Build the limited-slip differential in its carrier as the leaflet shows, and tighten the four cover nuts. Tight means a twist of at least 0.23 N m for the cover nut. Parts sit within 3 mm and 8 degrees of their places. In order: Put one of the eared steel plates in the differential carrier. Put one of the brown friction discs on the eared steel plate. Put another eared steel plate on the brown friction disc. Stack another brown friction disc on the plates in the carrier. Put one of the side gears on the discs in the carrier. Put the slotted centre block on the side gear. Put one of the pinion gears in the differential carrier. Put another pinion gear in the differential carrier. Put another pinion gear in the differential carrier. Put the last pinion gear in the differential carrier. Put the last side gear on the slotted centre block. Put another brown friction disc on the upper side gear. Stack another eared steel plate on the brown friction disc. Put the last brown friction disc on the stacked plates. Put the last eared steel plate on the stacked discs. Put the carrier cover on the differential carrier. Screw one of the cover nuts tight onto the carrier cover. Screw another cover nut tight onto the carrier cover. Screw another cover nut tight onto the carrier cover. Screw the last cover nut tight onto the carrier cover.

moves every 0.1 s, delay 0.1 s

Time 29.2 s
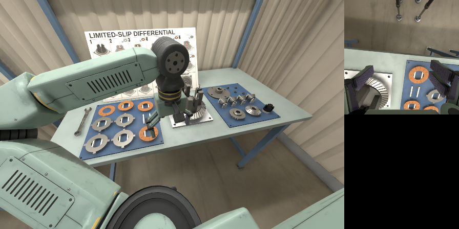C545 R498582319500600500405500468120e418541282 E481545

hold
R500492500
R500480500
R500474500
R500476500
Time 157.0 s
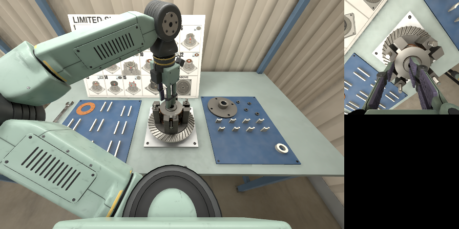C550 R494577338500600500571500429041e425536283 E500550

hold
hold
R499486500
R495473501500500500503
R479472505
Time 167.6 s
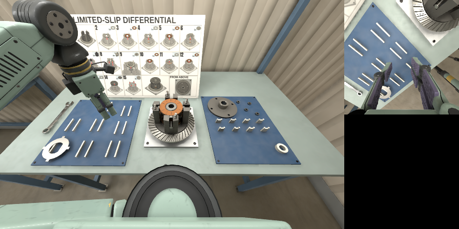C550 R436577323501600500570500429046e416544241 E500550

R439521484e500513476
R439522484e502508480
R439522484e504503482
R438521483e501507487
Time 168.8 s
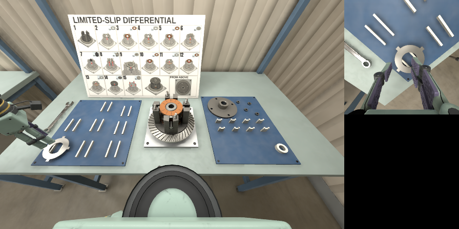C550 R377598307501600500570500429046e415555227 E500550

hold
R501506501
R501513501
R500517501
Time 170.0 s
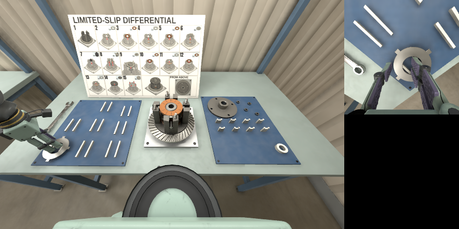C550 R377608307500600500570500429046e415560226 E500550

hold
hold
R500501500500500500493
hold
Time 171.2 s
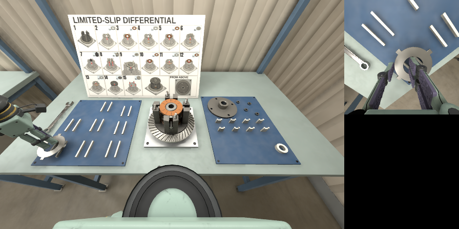C550 R377602307500600500570500429035e415557227 E500550

hold
R513495503
R528488507
R541482511
R549478513
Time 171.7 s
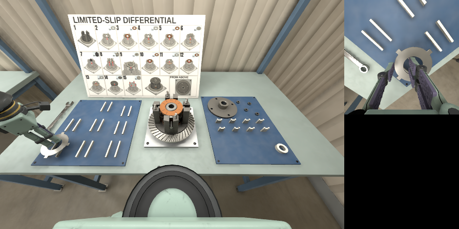C550 R383599308500600500570500429035e416555226 E500550

R556476515
R560475516
R561475516
R562474516
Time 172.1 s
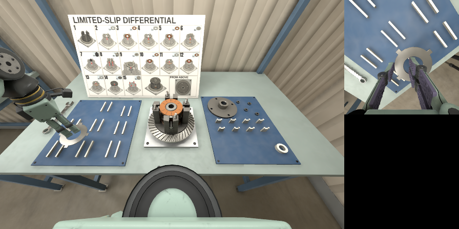C550 R405590314499600500570501429035e417549227 E500550

R561474516
R562473517e501485525
R561474517e497494533
R560475516e496497539
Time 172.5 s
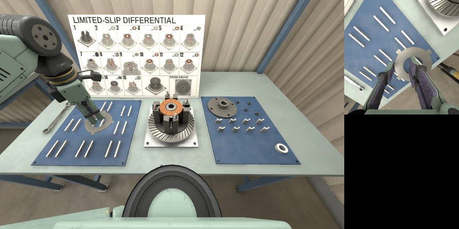C550 R431578321499600500570501429035e419540235 E500550

R562476516e497497545
R563479517e499499553
R564486517e503499556
R565493518e508496556
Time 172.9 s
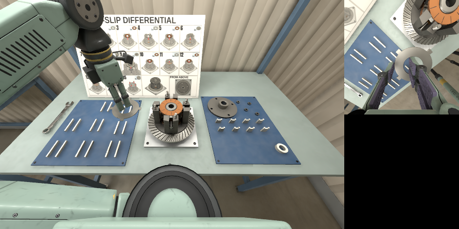C550 R458568328499600500570501429035e418539254 E500550

R564497517e514490552
R561500516e518490549
R550507513e516494539
R535513510
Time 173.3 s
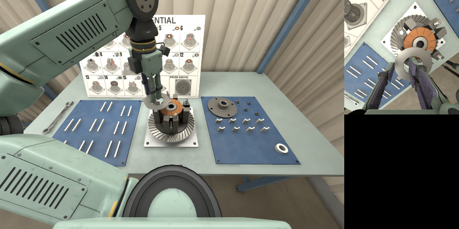C550 R481567334499600500570501429035e423535276 E500550

R518515505
R506513502
R501508501
hold
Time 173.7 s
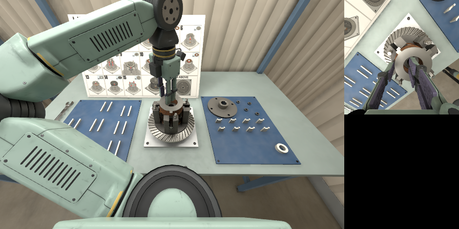C550 R494572338500600500570500429035e426535283 E500550

hold
hold
R499505500
R499510500
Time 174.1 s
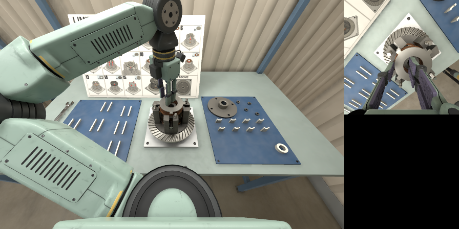C550 R494573338500600500570500429035e426535283 E500550

R500510501
R500506500
hold
hold
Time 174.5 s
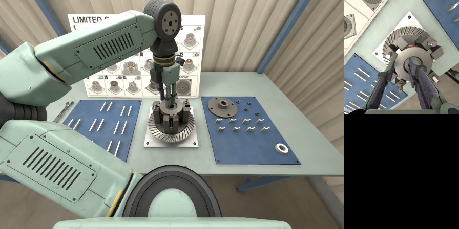C550 R494577338500600500570500429035e425537283 E500550

R500500500
hold
R500500500500500500510
R500500500500500500508
hold
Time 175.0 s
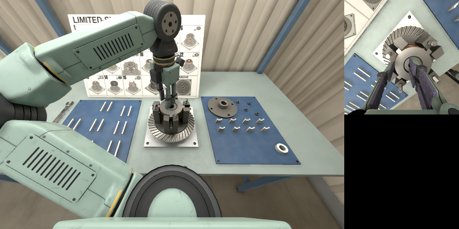C550 R494577338500600500570500429039e425537283 E500550

hold
hold
hold
R501485501
R505472502500500500521
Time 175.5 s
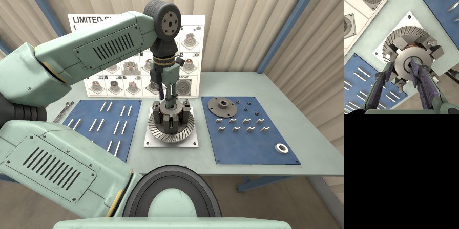C550 R494577338500600500570500429043e425537283 E500550

R522472506
R541481512e526490537
R556491517e535494550
R562500520e540502556
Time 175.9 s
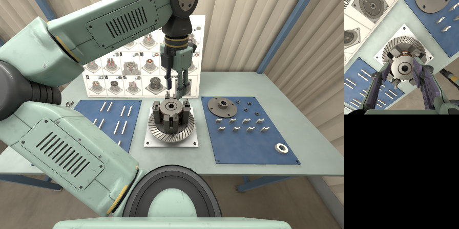C550 R506566342500600500570500429058e432531291 E500550

R562507519e543502550
R562514518e544509548
R560525518e543516545
R556535517e540518538
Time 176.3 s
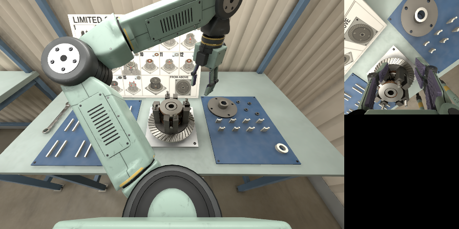C550 R532570349499600499570500429064e450532313 E500550

R554541516
R550540515
R546537514
R539533512
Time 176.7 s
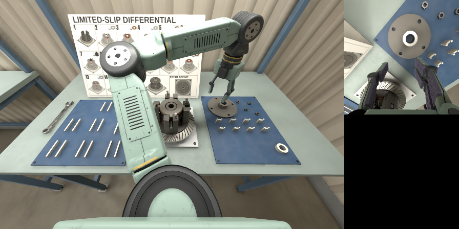C550 R555586356499600499570500429064e469539327 E500550

R531526510
R522518508
R511510504
hold
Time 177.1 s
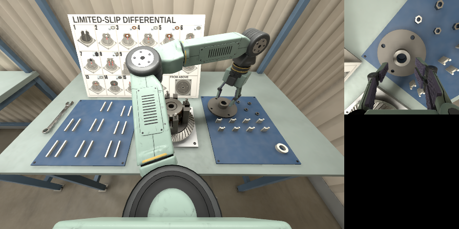C550 R567596360499600499570500429064e481543333 E500550

hold
hold
R500507501
R500514501
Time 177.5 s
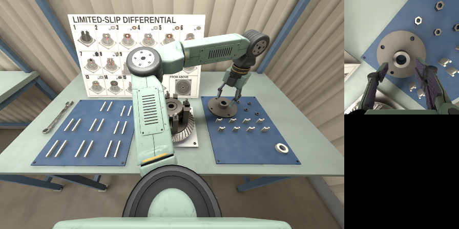C550 R567597360500600500570500429064e481544333 E500550

R500518501
R500517501
R500515501
R500511500
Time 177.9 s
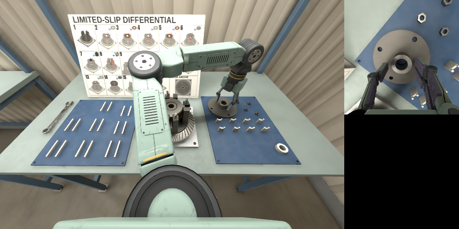C550 R567604360500600500570500429064e481547334 E500550

R500507500
R500504500
hold
hold
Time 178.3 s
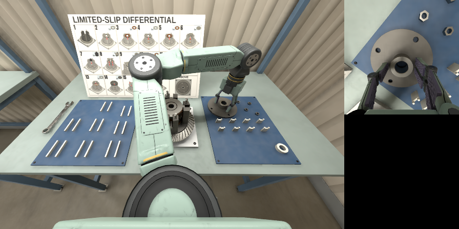C550 R567606360500600500570500429064e480548335 E500550

R500500500500500500466
hold
hold
hold
hold
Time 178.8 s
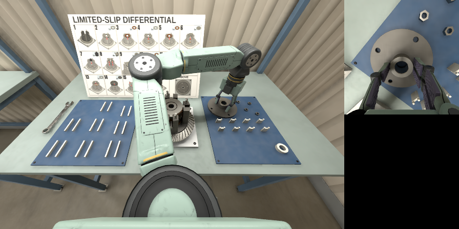C550 R567607360500600500570500429056e480548335 E500550

hold
hold
hold
hold
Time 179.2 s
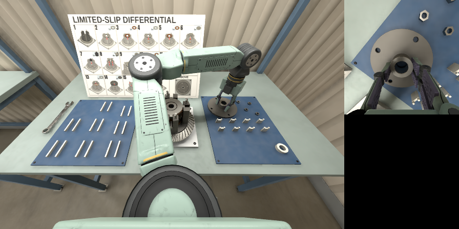C550 R567607360500600500570500429046e480548335 E500550

R500498500
R500496500
R500492500
R500486500
R500478500
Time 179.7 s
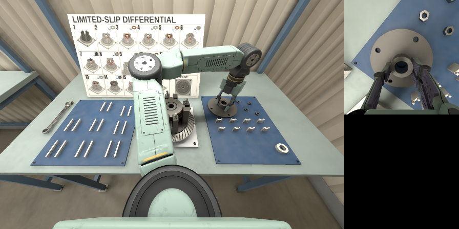C550 R567606360500600500570500429046e480548335 E500550

R500474499
R500471499
R501476500
R500485499
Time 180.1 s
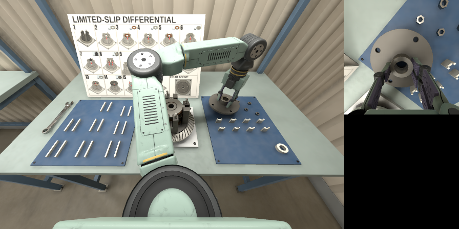C550 R567598360500600500570500429046e481544333 E500550

hold
hold
hold
R496490498
R491484496
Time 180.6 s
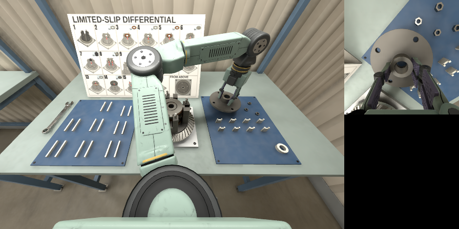C550 R567596360500600500570500429046e481543333 E500550

R485478493
R480474491
R476469489
R472464488
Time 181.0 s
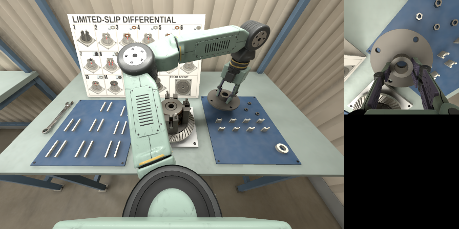C550 R561589357500600500570500429046e476540330 E500550

R470462487
R468461486
R467463486
R465465486
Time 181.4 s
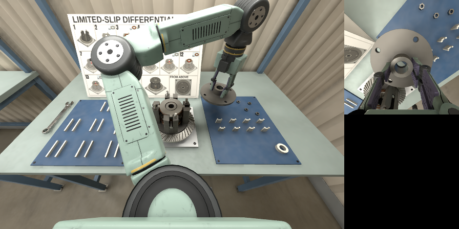C550 R550577353500600500570500429046e465534323 E500550

R461470484
R459478482e467502480
R457487481e465508479
R455493481e463510476
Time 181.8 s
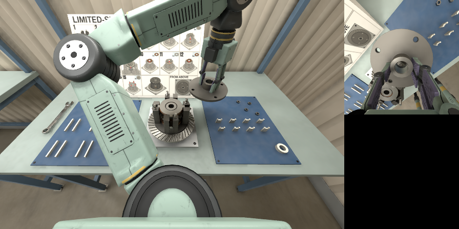C550 R533564346500600500570500428046e453532315 E500550

R454496481e464511473
R454496481e465512472
R458496482e468513472
R464495485e475503469
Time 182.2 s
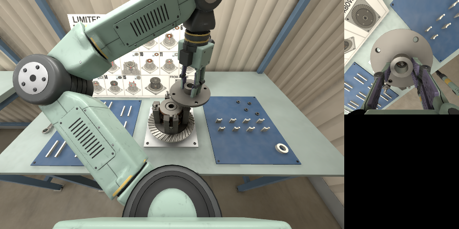C550 R513564338500600500570500429046e437538303 E500550

R470496487e479497466
R476497490e484497472
R485499493
R492500497
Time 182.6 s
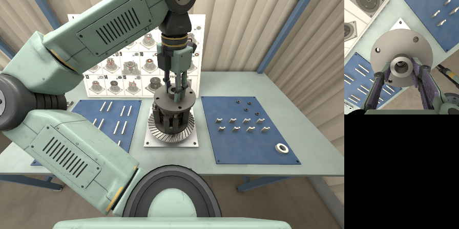C550 R501564333500600500570500428046e428539291 E500550

R496499499
hold
hold
hold
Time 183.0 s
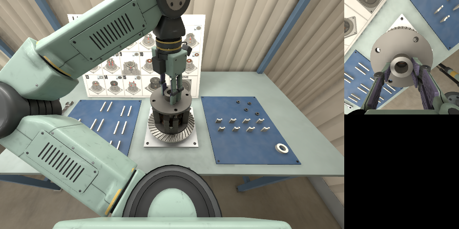C550 R498565331500600500570500429046e427540289 E500550

R501498499
R501501498
R500503499
R500503499
R500501499
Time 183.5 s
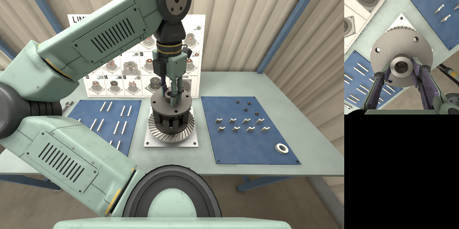C550 R498567331500600500570500429046e426541289 E500550

R500499499
hold
hold
hold
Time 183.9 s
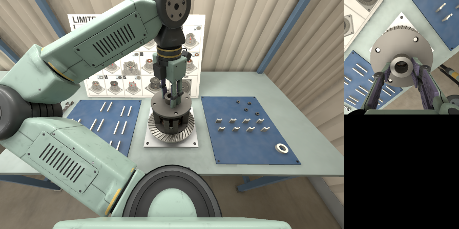C550 R498569331500600500570500429046e426542289 E500550

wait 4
R500499499
R500503499
R500504499
R500503500
